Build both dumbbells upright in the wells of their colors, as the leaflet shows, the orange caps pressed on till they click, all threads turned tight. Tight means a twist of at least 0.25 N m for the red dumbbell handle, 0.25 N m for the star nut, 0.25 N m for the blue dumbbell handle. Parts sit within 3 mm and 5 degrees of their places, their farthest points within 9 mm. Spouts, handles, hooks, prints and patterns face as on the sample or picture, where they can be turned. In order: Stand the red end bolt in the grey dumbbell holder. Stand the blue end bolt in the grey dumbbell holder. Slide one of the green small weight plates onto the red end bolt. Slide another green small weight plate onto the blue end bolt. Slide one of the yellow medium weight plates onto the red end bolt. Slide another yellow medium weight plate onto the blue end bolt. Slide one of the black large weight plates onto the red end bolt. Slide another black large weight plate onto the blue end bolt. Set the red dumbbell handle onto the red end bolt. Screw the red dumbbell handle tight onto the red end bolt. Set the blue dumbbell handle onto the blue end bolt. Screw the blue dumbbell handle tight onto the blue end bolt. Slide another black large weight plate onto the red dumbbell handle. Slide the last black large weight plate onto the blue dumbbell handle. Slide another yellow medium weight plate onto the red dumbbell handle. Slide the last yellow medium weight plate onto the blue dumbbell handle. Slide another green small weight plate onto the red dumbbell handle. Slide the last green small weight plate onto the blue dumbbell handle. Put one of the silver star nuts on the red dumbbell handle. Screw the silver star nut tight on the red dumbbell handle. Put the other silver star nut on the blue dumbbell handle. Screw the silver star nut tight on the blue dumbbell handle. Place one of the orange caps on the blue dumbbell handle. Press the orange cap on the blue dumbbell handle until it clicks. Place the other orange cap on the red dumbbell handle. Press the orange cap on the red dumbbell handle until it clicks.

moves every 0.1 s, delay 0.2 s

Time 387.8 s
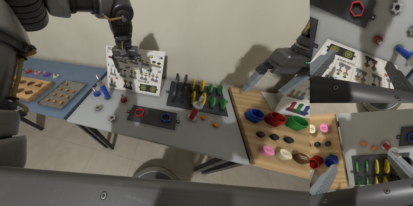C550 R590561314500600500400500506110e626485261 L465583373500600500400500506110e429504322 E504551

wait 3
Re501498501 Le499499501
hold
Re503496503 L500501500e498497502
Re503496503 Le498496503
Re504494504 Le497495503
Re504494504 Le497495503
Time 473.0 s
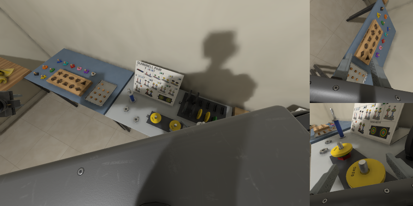C561 R540693308442521579581500559104e612628260 L321619318457571556506440580040e340551218 E486562

R498446511
R500447516500500500460
R504454520496502500460
R506462523490503500460
R508470525485505500460e520473524
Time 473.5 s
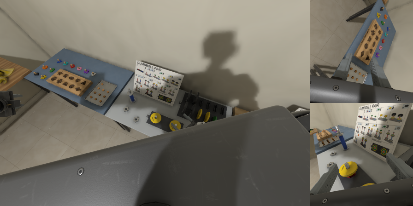C561 R539670312443522579581500559103e624618267 L321619317457571556505440580040e340551218 E486562

R510475526483506500460e518473525
R513481527482507500470e516472525
R515484529482507500500
R516489530483508499500
R517493531483508499500
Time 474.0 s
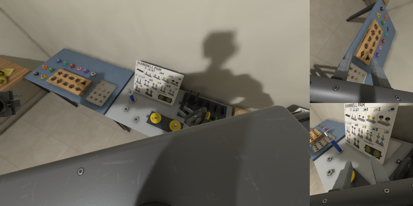C561 R544656325451544575586514548038e634604278 L321619317457571556506440580040e340551218 E486562

R518498532483509498500
R520501532483509498500
R520505531484510498500
R521508531484511498500
R521511530484511497500
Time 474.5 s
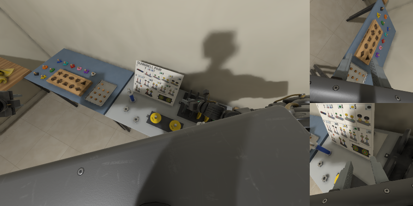C561 R554655343464567565593524527038e640583294 L321619317457571556505440580040e340551218 E486562

R522513529483511497500
R522516528483512496500
R521518527484512496500
R519521525485513495500
R519522524485513495500
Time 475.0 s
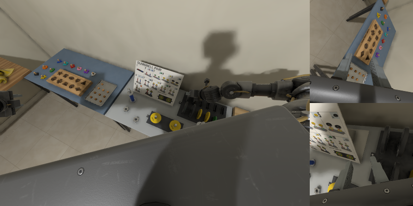C561 R564661358480584551597523501038e636576306 L321619317457571556505440580040e340551218 E486562

R518523523486513495500
R517525522486513494500
R516528522486514494500
R514528521487514493500e465511528
R512527518489512493500e465511525
